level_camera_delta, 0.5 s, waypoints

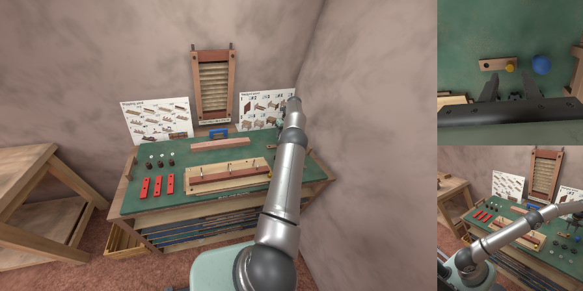R 401 599 722, 0 100 -1, 98 0 19, 40. Base. Camera 718, 0 69 72, 100 0 0

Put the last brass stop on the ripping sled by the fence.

R500559498500500500500
